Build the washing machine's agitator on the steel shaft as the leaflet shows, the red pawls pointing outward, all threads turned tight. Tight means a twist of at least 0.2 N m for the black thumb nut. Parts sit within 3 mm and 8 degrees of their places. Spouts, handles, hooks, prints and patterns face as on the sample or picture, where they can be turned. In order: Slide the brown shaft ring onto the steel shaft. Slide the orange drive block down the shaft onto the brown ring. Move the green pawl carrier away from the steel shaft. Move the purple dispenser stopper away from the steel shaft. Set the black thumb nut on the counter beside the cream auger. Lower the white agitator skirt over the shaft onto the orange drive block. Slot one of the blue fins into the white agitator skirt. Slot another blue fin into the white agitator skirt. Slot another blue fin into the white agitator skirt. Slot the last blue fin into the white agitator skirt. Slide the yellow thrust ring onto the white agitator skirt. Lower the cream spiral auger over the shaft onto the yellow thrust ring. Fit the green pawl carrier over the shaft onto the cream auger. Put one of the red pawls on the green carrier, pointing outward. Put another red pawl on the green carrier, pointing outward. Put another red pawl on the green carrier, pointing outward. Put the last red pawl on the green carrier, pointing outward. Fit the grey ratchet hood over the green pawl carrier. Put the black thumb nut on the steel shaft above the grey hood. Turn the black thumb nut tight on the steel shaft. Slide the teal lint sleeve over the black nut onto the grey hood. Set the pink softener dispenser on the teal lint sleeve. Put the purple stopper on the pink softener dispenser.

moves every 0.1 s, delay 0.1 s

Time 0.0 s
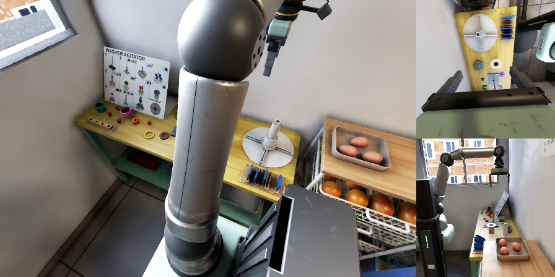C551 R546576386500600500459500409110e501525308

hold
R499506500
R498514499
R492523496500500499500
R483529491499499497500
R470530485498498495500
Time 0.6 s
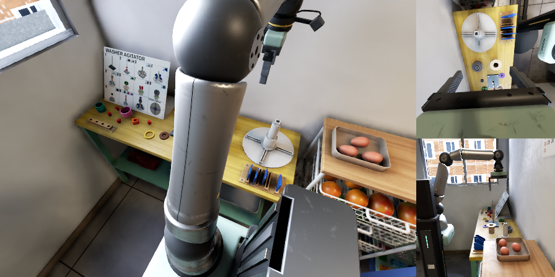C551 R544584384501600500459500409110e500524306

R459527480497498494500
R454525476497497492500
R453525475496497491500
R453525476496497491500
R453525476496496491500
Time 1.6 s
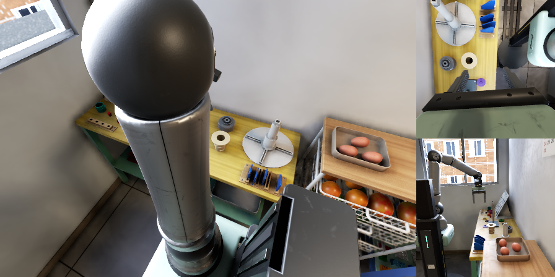C551 R494614365534593490470500404070e486520288

R458534518497497490500
R461534525498497490500
R463534529498497491500e480524558
R465533532498497491500
R466533533498496491500
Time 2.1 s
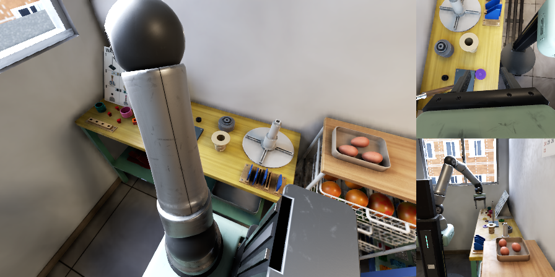C551 R470634379554583487477500403069e474532323

R465533533498496491500
R465533533498497491500
R466534533499497491500
R468535531500497493500
R475536524500498495500
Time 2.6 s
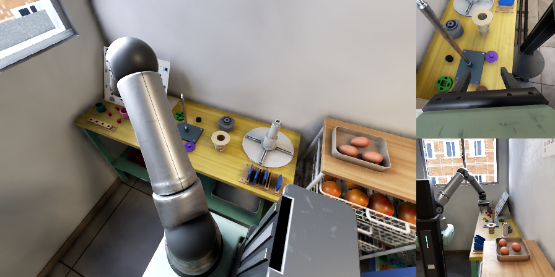C551 R453651395567573488482500402069e459551343

R485536515500499497500
R493530508500499499500
R498521503
R500511500
hold
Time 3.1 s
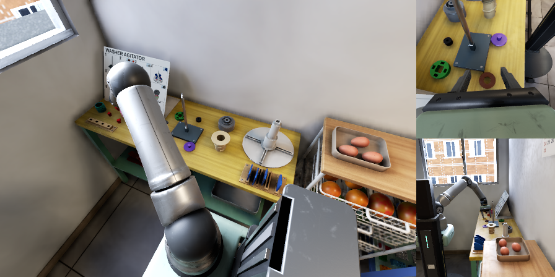C551 R447667401570571488484500401069e449569352

hold
hold
hold
R497509500
R495518500e497513506
R496520500e498514507
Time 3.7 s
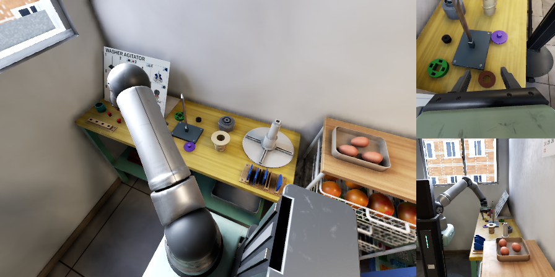C551 R446671401570571489484500401069e449572353

R499516500
R500510500
hold
hold
R500500500500500500471
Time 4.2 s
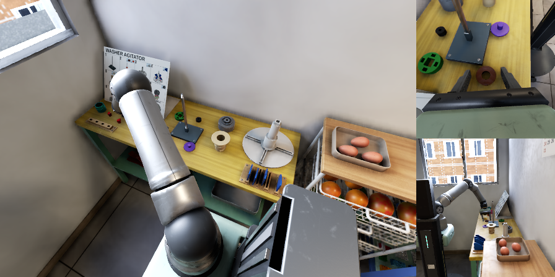C551 R446676401570571489484500401069e448575355

hold
hold
hold
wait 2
R500491500
R500481500
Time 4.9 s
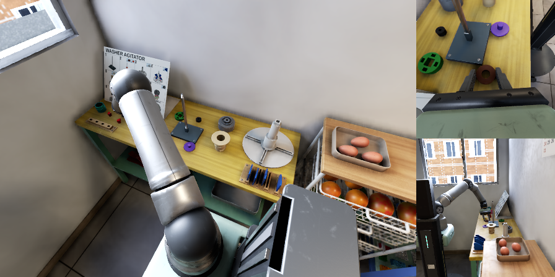C551 R446676401570571488484500401045e448574354

R501471500
R501463500
R502452500
R504446500
R506444501
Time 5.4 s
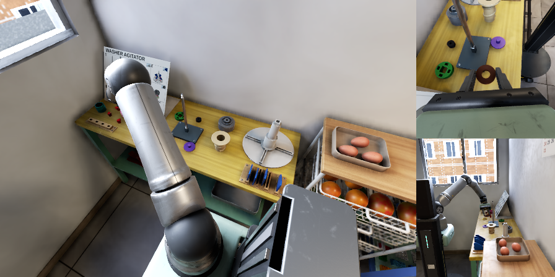C551 R446655401569571489484500401045e452561348

R508444502e514474486
R511445503e516476486
R514445503e515478485
R517447503
R523450505
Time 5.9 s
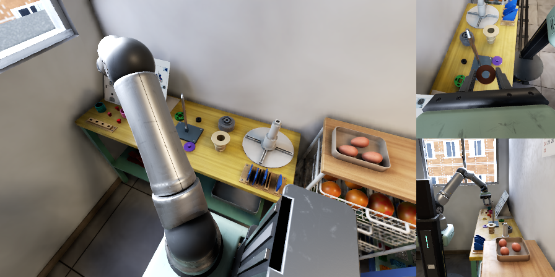C551 R451627402569571489484500401045e458549341

R529457506
R533466506
R532478506
R527490506
R519504504
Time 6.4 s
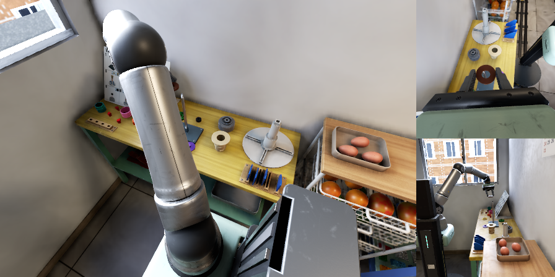C551 R467606405569571488484500401045e467541334

R512515503
R505517502
R502514500
R501507500
R500502500
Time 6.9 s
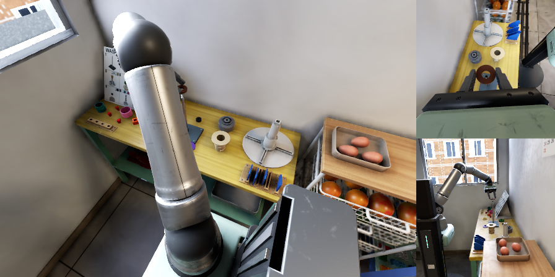C551 R473612406570571488484500401045e469541335

hold
hold
hold
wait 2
R500505500
R500510500
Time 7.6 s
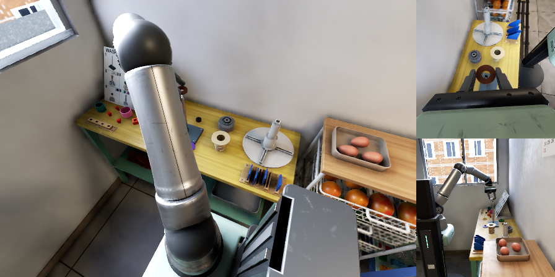C551 R473612406570571489484500401045e469541335

R500518500
R500525500
R499533500
R499539500e499512514
R500542500
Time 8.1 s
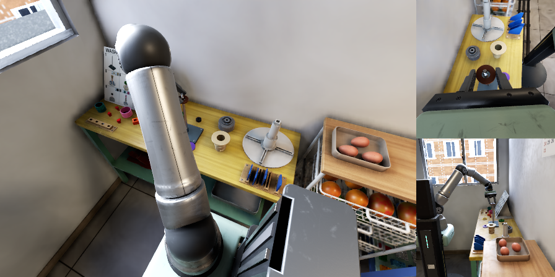C551 R473628406570571489484500401045e468546340

R501543500
R499543500
R500543500
R500542500
R500540500
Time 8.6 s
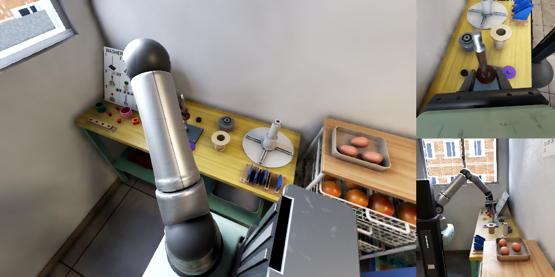C551 R473650406570571488484500401045e465553347

R499534500
R500526500
R500518500
R500513500
R500509500e502506505
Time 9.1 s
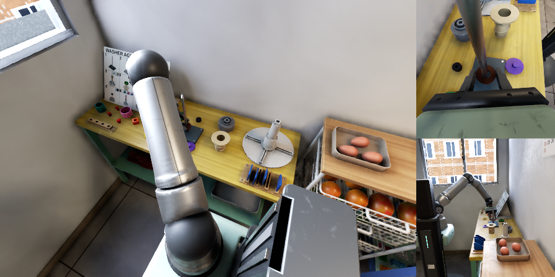C551 R473666406570571489484500401045e462563353

R500507500
R500504501
R499501500
hold
hold
R500507500
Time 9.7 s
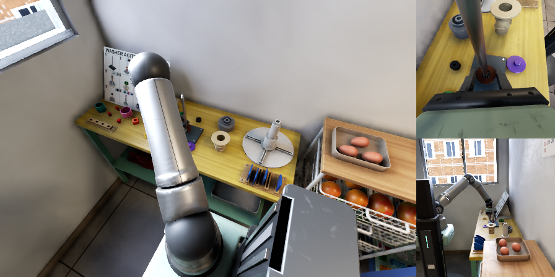C551 R473668406570571489484500401045e463564354

R500514500
R500514500
R500511500
hold
R500502500
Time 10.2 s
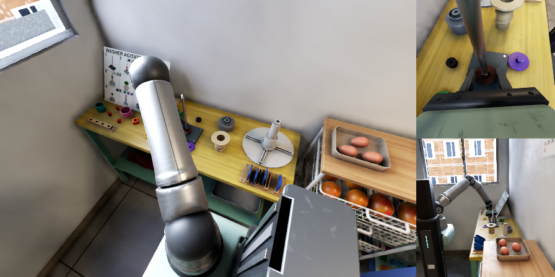C551 R473673406570571488484500401045e462568356

hold
hold
R500501500
R500500500500500500518
hold
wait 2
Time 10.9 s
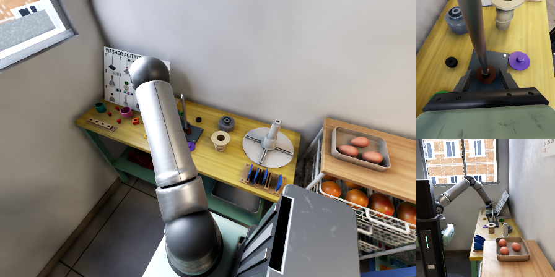C551 R473673406570571488484500401063e461568356

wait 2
R500491500
R498482501
R490476503500497500500
R480475506500495500500
R465480509500493500500
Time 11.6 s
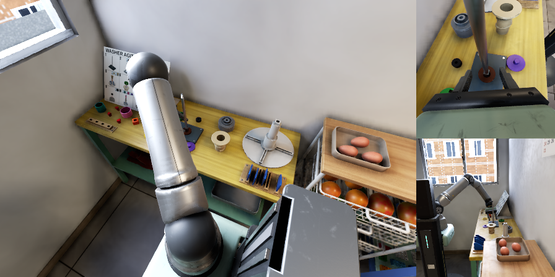C551 R469664407570571491488500401063e461563353

R453488513500490500500
R446494515500489500500
R444495516500489500481e475520501
R442495516500489500500e474524501
R442494516500489500500e472526499
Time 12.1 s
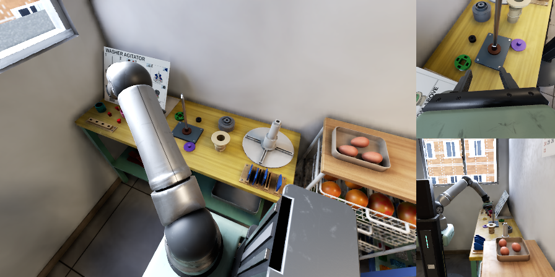C551 R439659416570571505507500400044e447571352

R442495516500488500500e470529497
R444496516501488500500e468533496
R448498514501490500500e471537495
R456502512500491500500
R470513509500493500500
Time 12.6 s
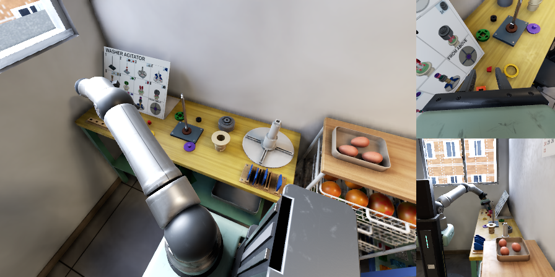C551 R410657424568571519527499404044e431591350

R482522506501495500500
R491521503
R497515501
R500508500
hold
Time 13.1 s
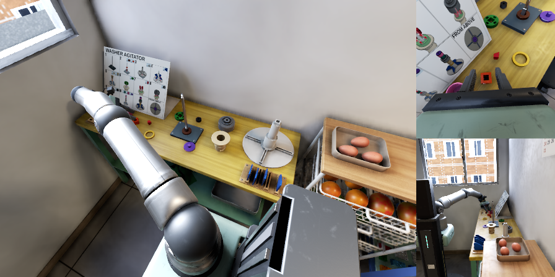C551 R405666425567571522531500405044e427601350

hold
hold
R500506501
R500513501
R500518500
R500518500500501500500
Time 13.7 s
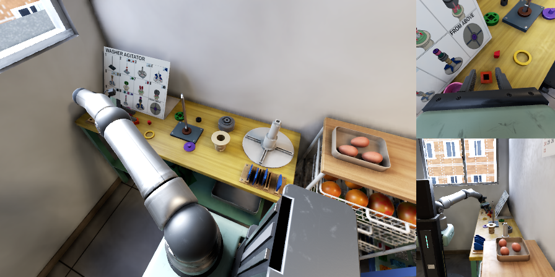C551 R405670426567571522531500405044e427605350

R500516500
R500511500
R500505500
hold
hold
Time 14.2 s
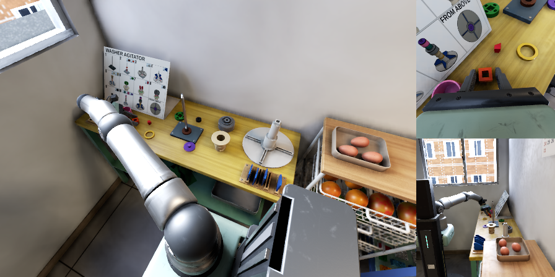C551 R405676426567571521530500405044e426610350

R500500500500500500466
hold
hold
hold
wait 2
R500491500
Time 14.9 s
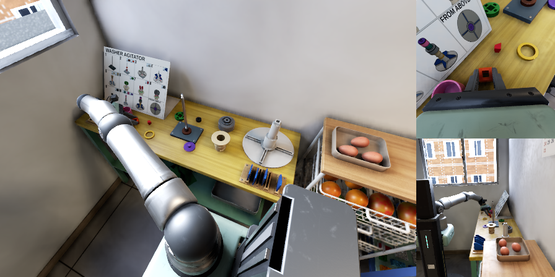C551 R405676426567571521530500405028e426610350

R502481499
R507470498500502500500
R514464496500505500500
R526460493500508500500
R538459490499511500500e527449504
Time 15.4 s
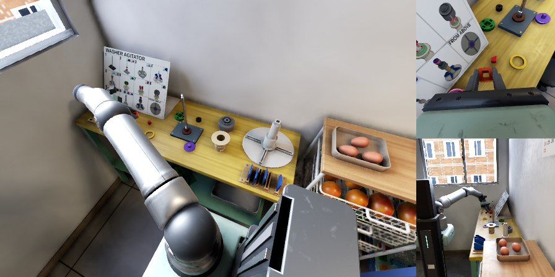C551 R412660424569571517524501403028e431591351

R543460488499513500500e531452503
R543461487500514500500
R543461487500514500500
R543460488499514500500
R543461488499514499500
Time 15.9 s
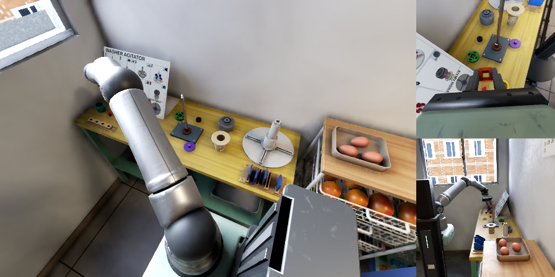C551 R435638417570571499499500400028e447567350

R543461488500513499500
R543461488500513500500
R542461488500514500500
R541462489499513500500
R539463489499512500500
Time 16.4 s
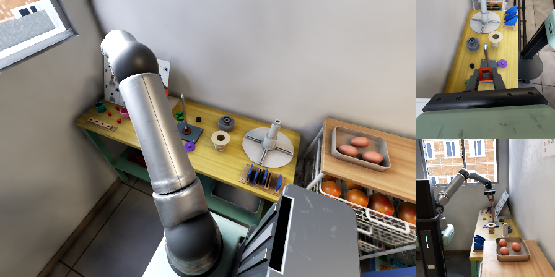C551 R459617410568571482474500403028e461552344

R535469490500511500500e522484493
R529479492500509499500
R521494494500507499500
R514507496500505500500
R508514498
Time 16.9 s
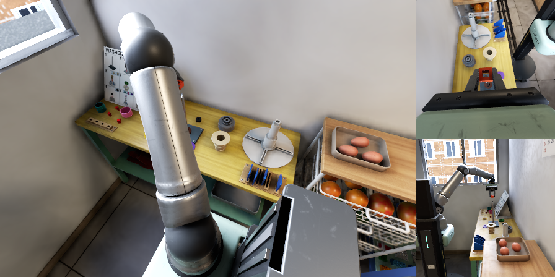C551 R472608406565571472460500408028e469546341

R503514500
R500508500
hold
hold
hold
hold
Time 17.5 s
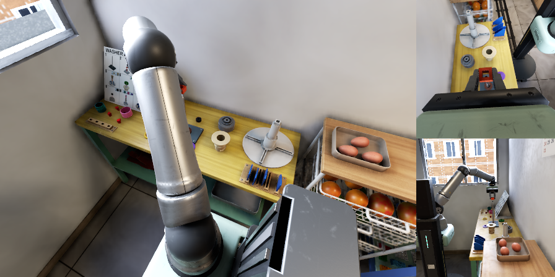C551 R474612405564571471459500409028e469547342

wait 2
R500505500
R500510500
R500518500
R500525500
R499533500
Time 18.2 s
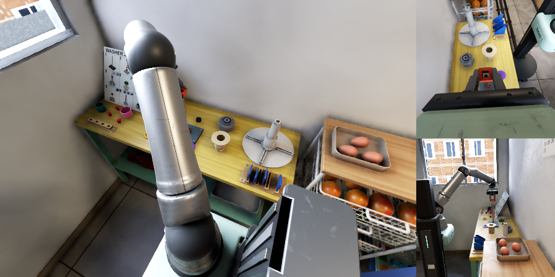C551 R474618405564571471459500409028e469548343

R499539500
R500544500
R500545500
R500545500
R500545500e499519515
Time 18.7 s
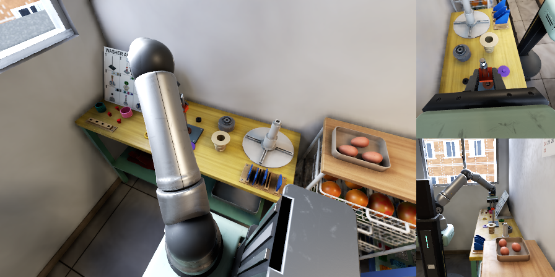C551 R474642406565570471459500409028e466556350

R500545500e499520515
R500544500e497520514
R500538500e497518511
R500530500e498515509
R500521500
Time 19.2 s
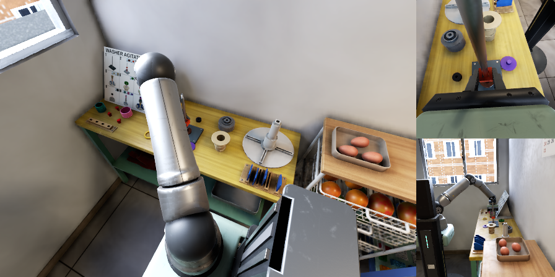C551 R474662406565570471459500409028e465566357

R500516500
R500512500
R500510500
R500510500
R500510500
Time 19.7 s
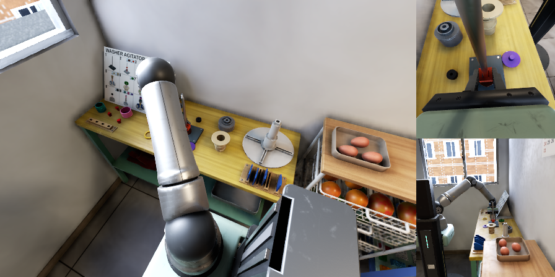C551 R474668406565571471459500409028e464570358

R500507500
hold
hold
hold
R500504500
R500508500
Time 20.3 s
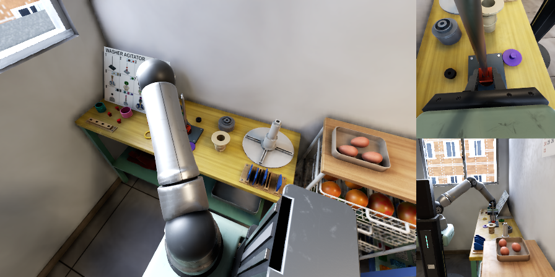C551 R474670406564571471459500409028e464571359

R500509500
R500509500
R500510500
hold
hold
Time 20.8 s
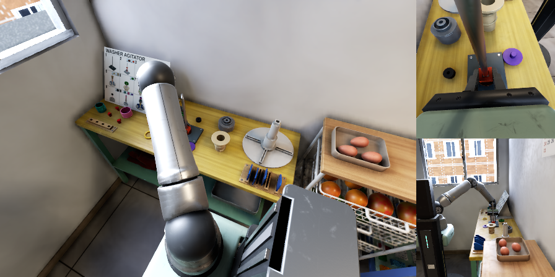C550 R474671406565570471459500409028e464572360

R500505500
R500501500500500501517
R500500500
hold
hold
hold
